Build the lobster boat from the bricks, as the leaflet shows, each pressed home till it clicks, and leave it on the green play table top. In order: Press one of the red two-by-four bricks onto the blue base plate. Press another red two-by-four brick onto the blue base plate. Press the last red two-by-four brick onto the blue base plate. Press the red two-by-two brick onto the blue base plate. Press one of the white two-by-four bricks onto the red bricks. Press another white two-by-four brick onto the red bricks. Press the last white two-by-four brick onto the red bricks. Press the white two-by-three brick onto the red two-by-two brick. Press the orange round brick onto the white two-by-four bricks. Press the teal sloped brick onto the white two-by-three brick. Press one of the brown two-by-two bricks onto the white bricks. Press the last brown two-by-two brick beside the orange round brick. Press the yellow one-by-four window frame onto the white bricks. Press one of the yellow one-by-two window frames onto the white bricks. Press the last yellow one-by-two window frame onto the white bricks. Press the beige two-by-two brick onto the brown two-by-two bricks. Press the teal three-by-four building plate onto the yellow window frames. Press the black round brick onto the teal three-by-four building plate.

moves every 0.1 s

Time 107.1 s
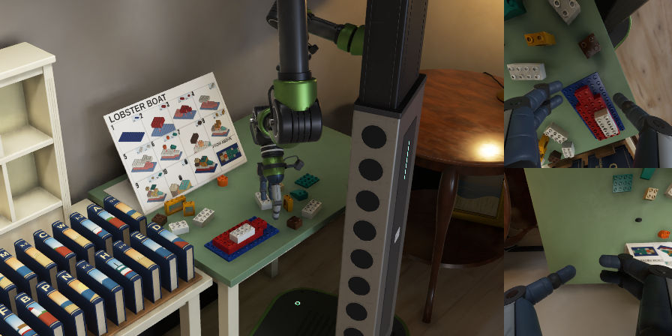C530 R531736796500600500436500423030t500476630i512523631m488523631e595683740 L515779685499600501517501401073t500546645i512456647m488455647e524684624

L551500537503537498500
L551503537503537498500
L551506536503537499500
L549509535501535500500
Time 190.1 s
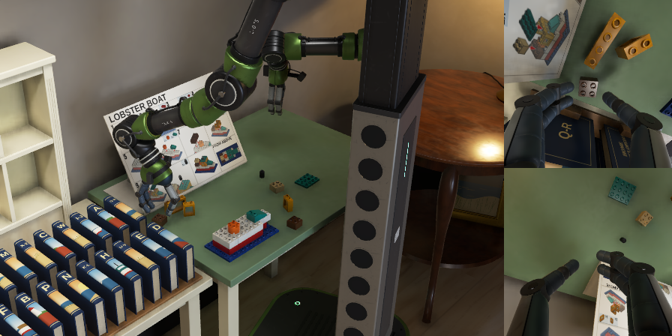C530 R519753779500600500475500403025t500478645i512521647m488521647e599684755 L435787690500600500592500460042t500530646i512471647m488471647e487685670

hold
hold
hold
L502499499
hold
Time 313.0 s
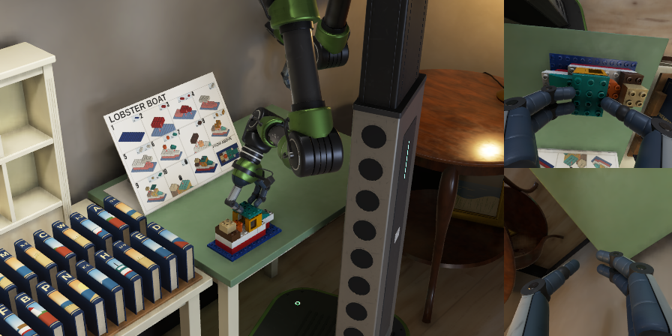C530 R538773863500600500402500478024t500479645i512520647m488520647e554707780 L496776674501600500431500428033t500526630i512476630m488476631e533695608

L501505499i500503500
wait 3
L501500499
L501497499t500494497m500504498
Lt500498499i500501500m500501500
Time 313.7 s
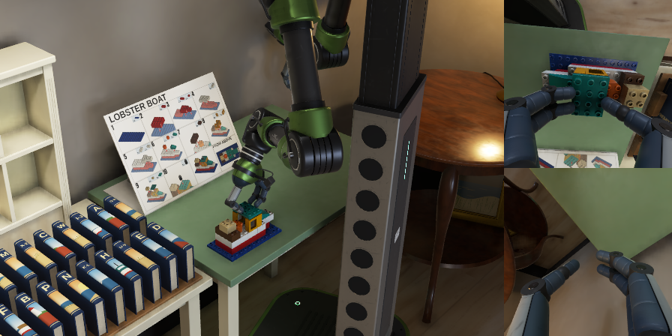C530 R538773863500600500402500478024t500479645i512520647m488520647e554707780 L497776674501600500431500428033t500526630i512476630m488476630e533695608

L500497499t500501500i500499500m500499500
Lt500503500i500498499m500498500
Lt500504500i500496499m500496499
Lt500504500i500496500m500496500
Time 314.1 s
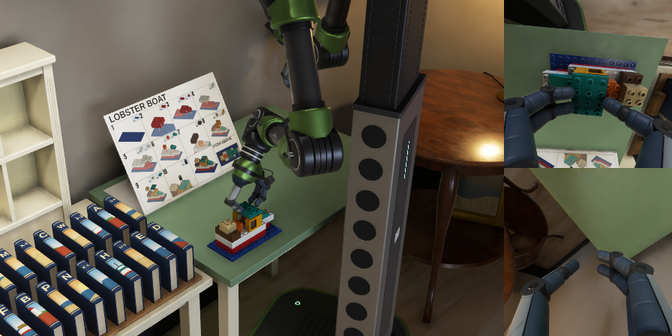C530 R538773863500600500402500478024t500479645i512520647m488520647e554707780 L496776674501600499431500428037t500528629i512474630m488474630e533695608

hold
hold
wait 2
L501498499
L502496501
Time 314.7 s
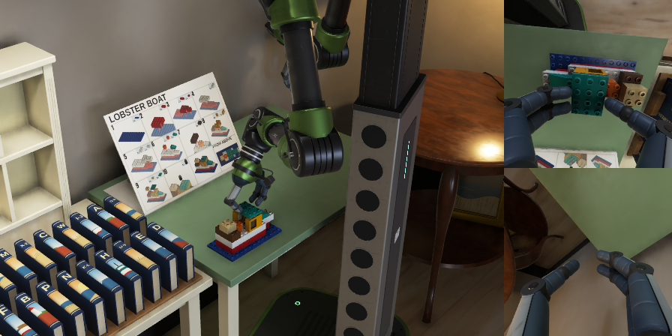C530 R538773863500600500402500478024t500479645i512520647m488520647e554707780 L496775673501600499431500428042t500530630i512471630m488471630e533695608

L507496506
L513497512
L518499517
L520500519
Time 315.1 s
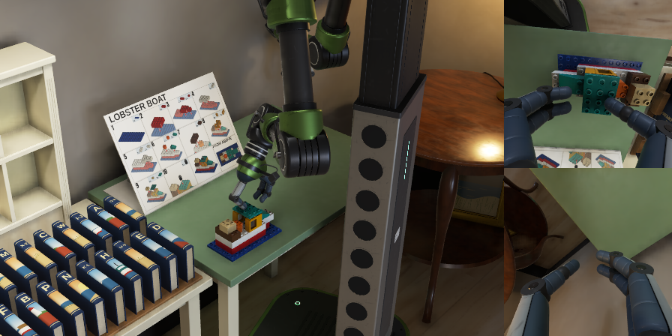C530 R538773863500600500402500478024t500479645i512520647m488520647e554707780 L500775677500600500431500428042t500530630i512471630m488471630e527696608

L516502515
L510505508
L505508503
L502511500
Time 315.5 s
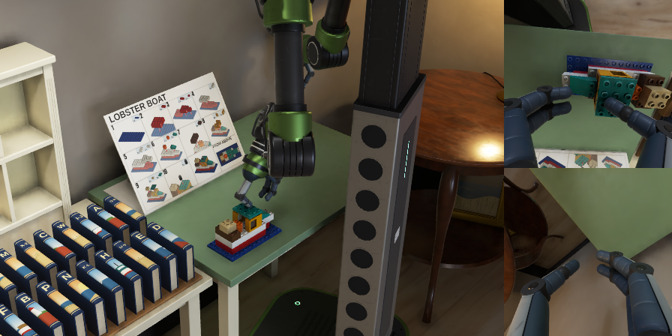C530 R538773863500600500402500478024t500479645i512520647m488520647e554707780 L503776680500600499431500428042t500530629i512471630m488471630e521698610

L502516499501500500500
L502520498
L502520498t500501502
hold
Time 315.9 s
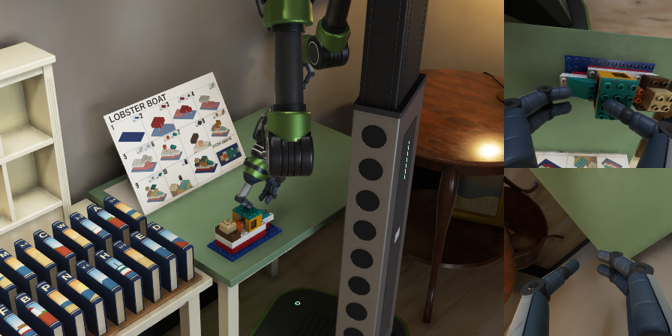C530 R538773863500600500402500478024t500479645i512520647m488520647e554707780 L503778680498600499431498428039t500528625i512471630m488471630e520698611

Lt500503506
Lt500504507
Lt500505508
Lt500505509
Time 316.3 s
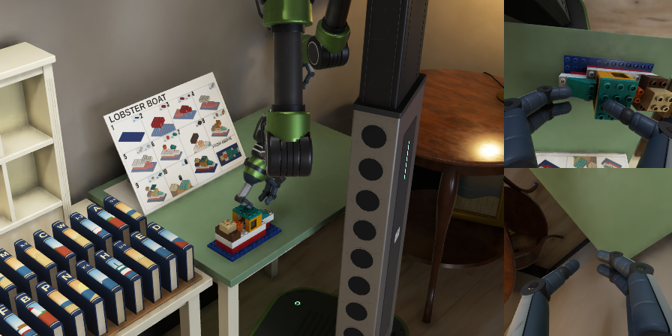C530 R538773863500600500402500478024t500479645i512520647m488520647e554707780 L503779680498600498431497428039t500527625i512471630m488471630e519698611

L503510499t500506510
L502492500t500507510
L501476500t500507510
L500474499t500507508
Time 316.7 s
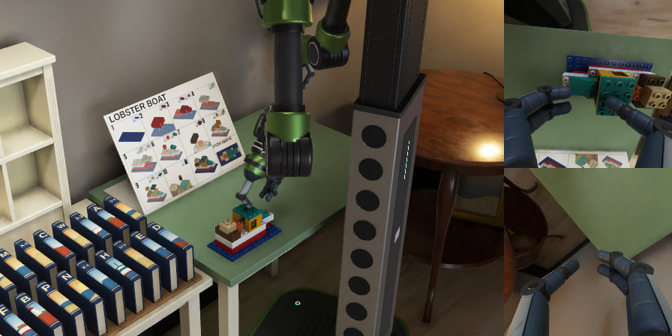C530 R538773863500600500402500478024t500479645i512520647m488520647e554708780 L503775680499600499431499428045t500533634i512471630m488471630e519698611

Lt500503503
L500488499t500497496
Lt500496494
Lt500496495
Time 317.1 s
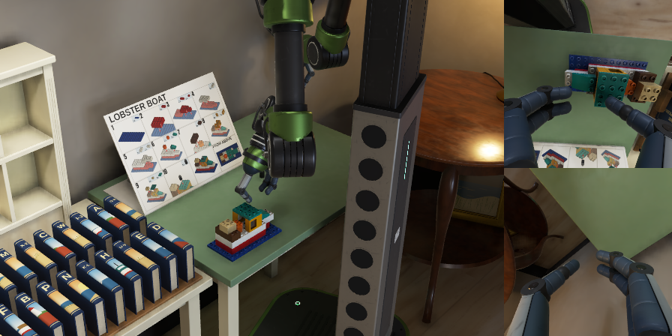C530 R538773863500600500402500478024t500479645i512520647m488520647e554708780 L503771680500600500431500428043t500531631i512471630m488471630e521697609

hold
hold
R498503489501505500500 L497489498
R495508477501511501500 L491478495501500499500
R491513461502517502500 L479469491502499498500
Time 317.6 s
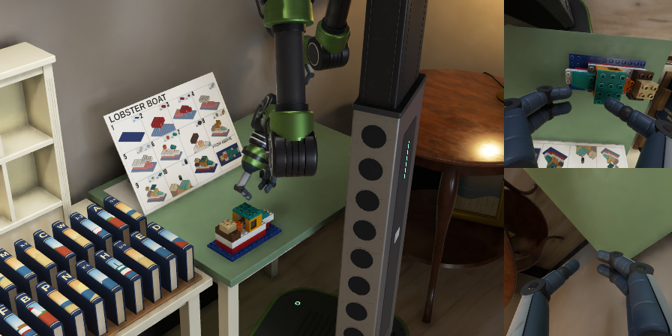C530 R537774860500600500402500482024t500479645i512520647m488520647e555708778 L502768680501600500431501428042t500530630i512471630m488471630e522696608

R488516451502522503500 L467466485502498497500
R487518444503524504500 L458468481502497497500
R486518443503525504500 L452471478501497497500
R486518442503525505500 L448472475500497498500
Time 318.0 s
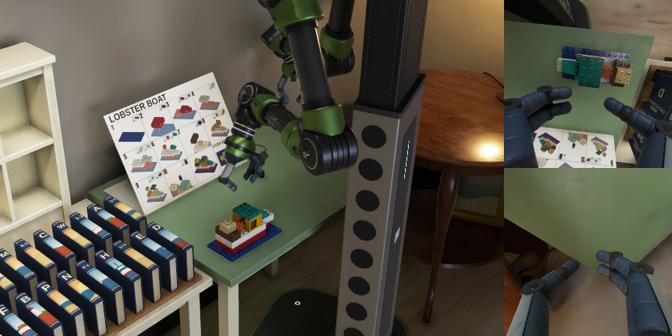C530 R533779845497600504400497506024t500479645i512520647m488520647e558710769 L491759676505600503433506426042t500530630i512471630m488471630e544695613

R486519439503526507500 L443470473498496499500
R484520435503528509500 L439467470497496500500
R483519431503529510500 L438465466495496501500
R483517429502531510500 L439463464495496502500
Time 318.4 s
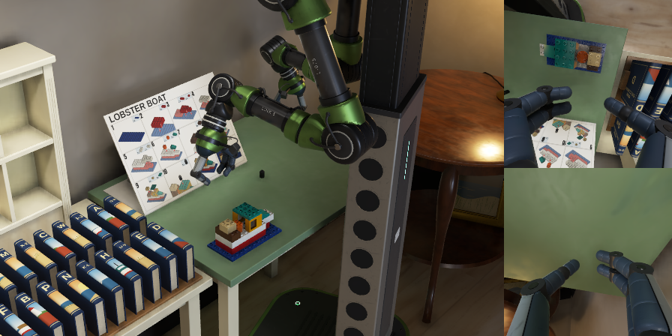C530 R528785826491599510407488533024t500479645i512520647m488520647e565710756 L474749667507600502436506423042t500530630i512471630m488471630e554700635

R482513428501532509500 L440462462495497502500
R482510428499533508500 L440462461496497503500
R481506428496534506500 L441463460497499503500
R480502428494535504500 L441464459498500503500
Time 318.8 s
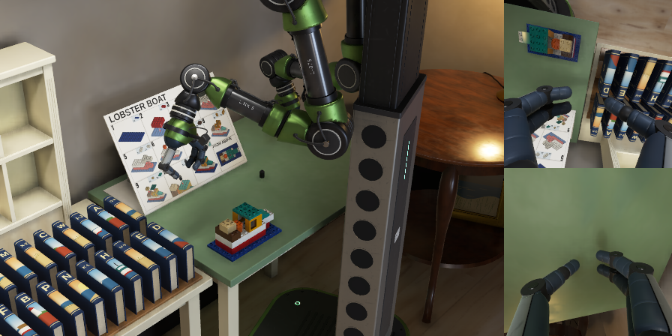C530 R523789804487598515425481563024t500479645i512520647m488520647e575709747 L455738656505600498438502421042t500530630i512471630m488471630e544707651

R479498429491535502500 L442465458499501503500
R479495430489535499500 L442465456500502503500
R478492432488534497500 L443465455
R479490433488534496500 L445465454500503502500
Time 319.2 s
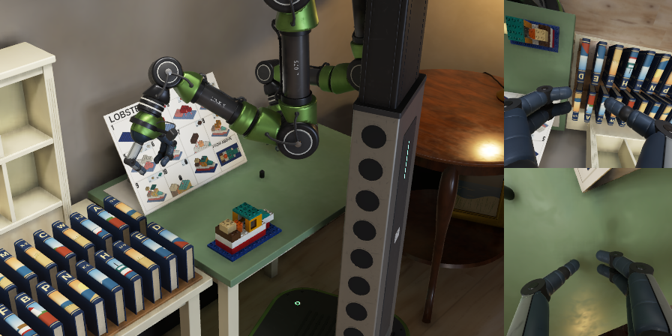C530 R516788783492599511453487587024t500479645i512520647m488520647e582708746 L437727643503600498437500422042t500530630i512471630m488471630e524710658

R478488433489535496500 L446464454500503502500
R480488435491535497500 L447464453500503502500
R481491439493533498500 L448463453501503502500
R484497448495529499500 L449463453501504502500
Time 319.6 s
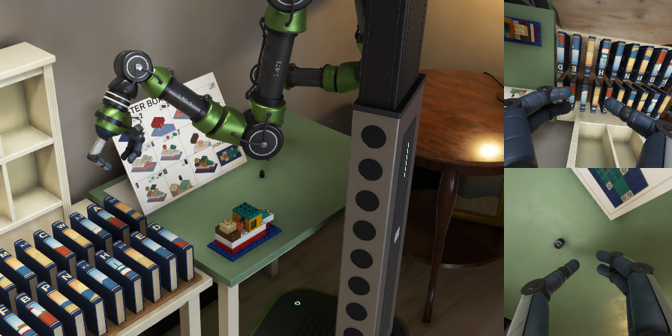C530 R510785763500600503487496599024t500479645i512520647m488520647e587707750 L420717628501600499435500424042t500530630i512471630m488471630e502709655

R488504460496522500500 L450464455501504501500
R492509473497515500500 L454466458500504501500
R496509485498509501500 L461470465500503501500
L471476473500502501500
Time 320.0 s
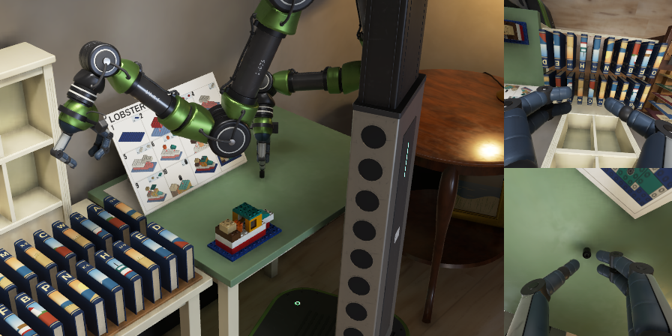C530 R507786752501600501507499600024t500479645i512520647m488520647e589707753 L405706615501600500432501427042t500530630i512471630m488471630e483703647

L484484484
L493491492500501501500
hold
hold
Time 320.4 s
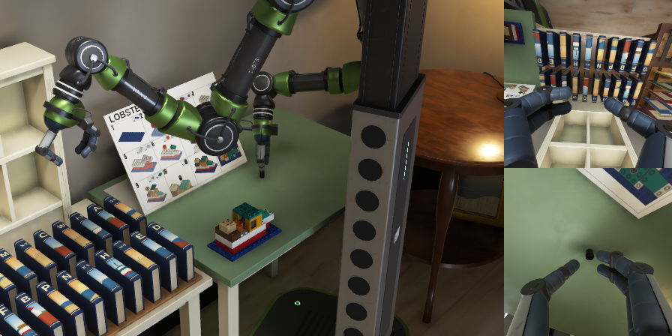C530 R507787751500600500509500600024t500479645i512520647m488520647e590707753 L401703611500600500431500428042t500530630i512471630m488471630e477700644

L501499501
hold
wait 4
R501500501
R501501501 L502499501
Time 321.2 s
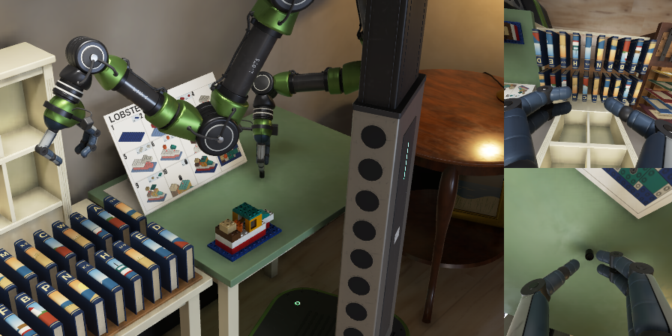C530 R507787751500600500509500600024t500479645i512520647m488520647e590707753 L401703611500600500431500428042t500530630i512471630m488471630e477700644

hold
hold
L502499501
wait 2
R502504501
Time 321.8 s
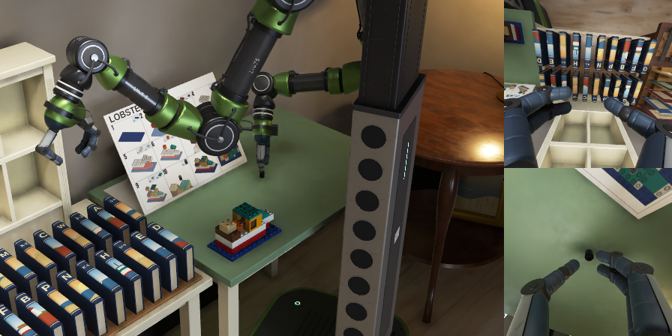C530 R507787752500600500509500600024t500479645i512520647m488520647e589707753 L401703611500600500431500428042t500530630i512471630m488471630e478701645

R502509501
R502514501
R502516501
R502514500
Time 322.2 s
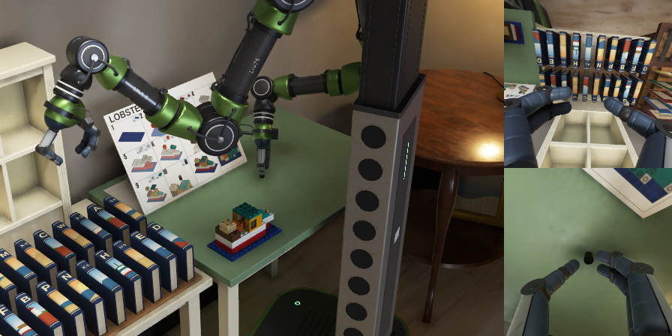C530 R507791752500600500509500600024t500479645i512520647m488520647e589707753 L401703611500600500431500428042t500530630i512471630m488471630e478701645

R501511500
hold
hold
hold
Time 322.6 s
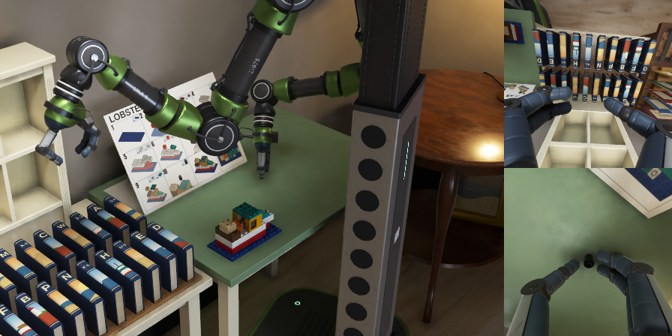C530 R507793752500600500509500600024t500479645i512520647m488520647e588707753 L401703611500600500431500428042t500530630i512471630m488471630e478701645

Rt500504500i500495500m500495500
Rt500505500i500494500m500494500
Rt500505500i500494500
Rt500505500i500494500m500494500
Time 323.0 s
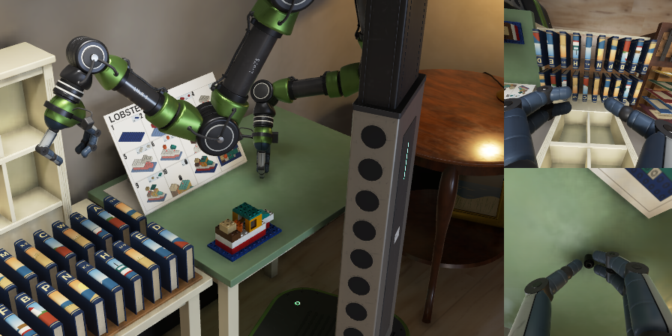C530 R507794752500600500509500600014t500484645i512515647m488515647e588707753 L401703611500600500431500428042t500530630i512471630m488471630e478701645

Rt500505500i500494500m500494500
Rt500505500i500494500m500494500
Rt500501500i500494500m500494500
Rt500502499i500497499m500498499
Rt500506497i500496497m500496497
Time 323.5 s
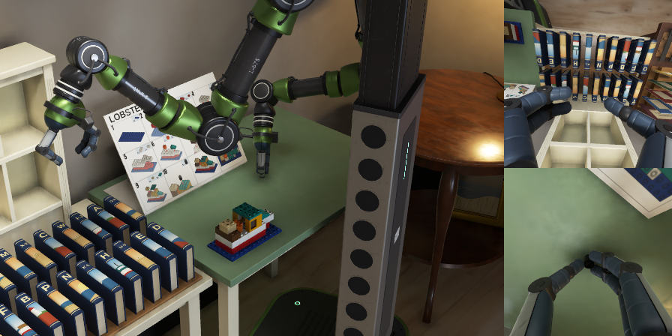C530 R507793752500600500509500600007t500486646i512510648m488510648e588707753 L401703611500600500431500428042t500530630i512471630m488471630e478701645

Rt500510496i500494497m500495497
Ri500494497m500494497
hold
Rm500493497
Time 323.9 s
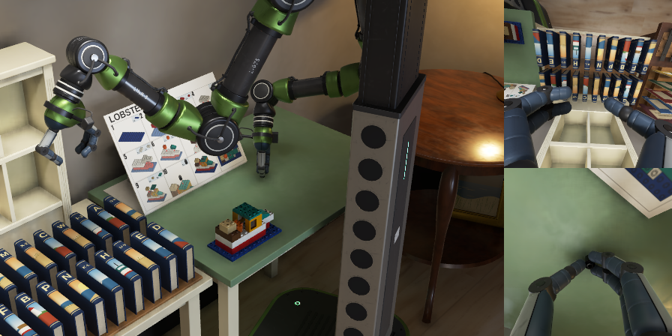C530 R507794752500600500509500600005t500488645i512509647m488510647e588707753 L401703611500600500431500428042t500530630i512471630m488471630e478701645

hold
hold
R501488498
R500477493
R497469479
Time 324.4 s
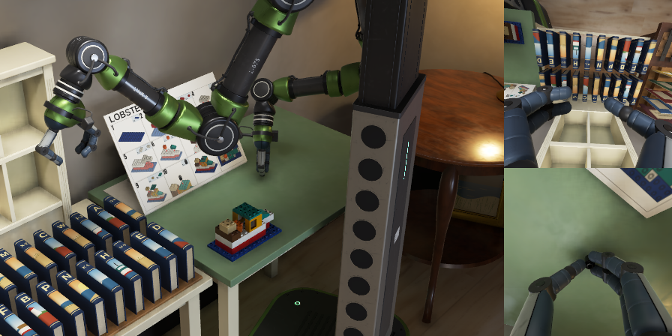C530 R507791751500600500509500600005t500488645i512509647m488510646e589707753 L401703611500600500431500428042t500530630i512471630m488471630e478701645

R495468464501501499500
R493471448
R491474437500502499500
R490475429499502500500
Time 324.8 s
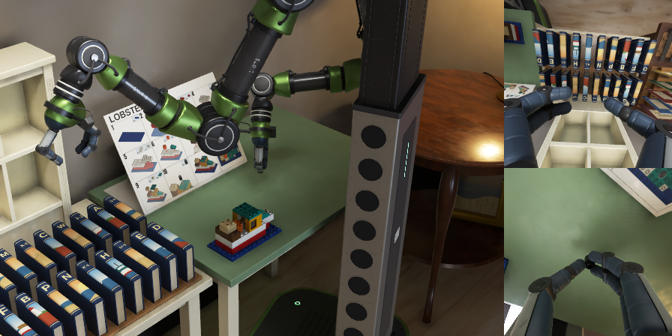C530 R505782738501600502510498600005t500488645i512509647m488510646e590707759 L401703611500600500431500428042t500530630i512471630m488471630e478701645

R491476426499503500500
R491476424499503500500
R492477423498504500500
R492478422499504500500
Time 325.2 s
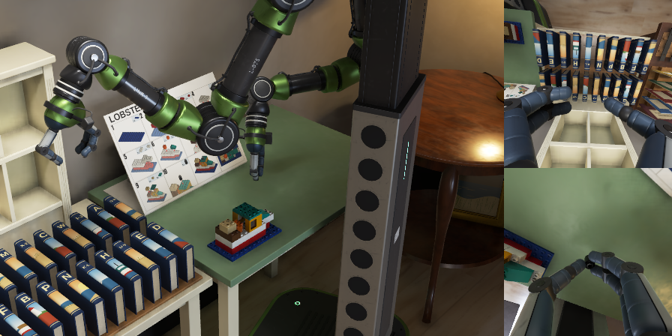C530 R502775715501600502513498599005t500488645i512509647m488510646e582708766 L401703611500600500431500428042t500530630i512471630m488471630e478701645

R493479422499504500500
R493480422500505500500
R493481423500506500500
R494484427501506501500
